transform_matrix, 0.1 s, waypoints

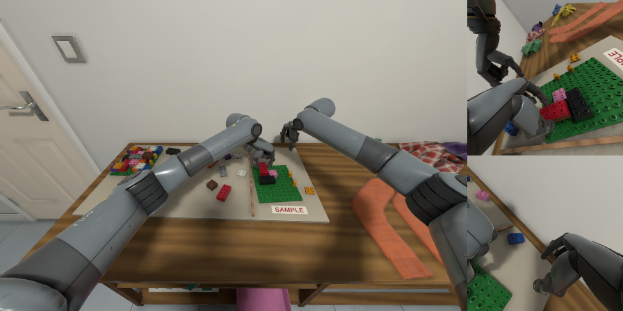R 760 -207 101, 0 1 -100, 97 25 0, 27, tips 17 17 124, 26 76 125, 6 43 75, -13 40 66. L 666 -92 55, 0 0 -100, -33 94 0, 14, tips 16 -25 123, 25 -68 125, 6 -45 63, -14 -43 56. Base. Head 3 38. Camera 137 4 506, 79 4 -61, 5 -100 0
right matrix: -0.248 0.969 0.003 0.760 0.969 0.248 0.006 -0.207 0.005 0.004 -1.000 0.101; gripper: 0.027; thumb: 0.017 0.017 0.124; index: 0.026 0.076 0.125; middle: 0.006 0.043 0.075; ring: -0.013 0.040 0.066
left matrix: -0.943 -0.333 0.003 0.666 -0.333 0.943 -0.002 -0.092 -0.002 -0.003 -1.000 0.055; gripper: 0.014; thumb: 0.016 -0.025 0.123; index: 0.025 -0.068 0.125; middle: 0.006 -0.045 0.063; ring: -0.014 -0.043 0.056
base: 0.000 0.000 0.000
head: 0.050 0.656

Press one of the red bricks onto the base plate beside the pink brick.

right matrix: -0.245 0.969 0.005 0.760 0.969 0.245 0.006 -0.207 0.004 0.007 -1.000 0.101; middle: 0.006 0.044 0.074
left matrix: -0.948 -0.318 -0.005 0.662 -0.318 0.948 -0.002 -0.097 0.005 0.000 -1.000 0.049; gripper: 0.000; thumb: 0.018 -0.033 0.122; index: 0.024 -0.060 0.123; middle: 0.006 -0.045 0.064; ring: -0.013 -0.042 0.056
head: 0.040 0.656
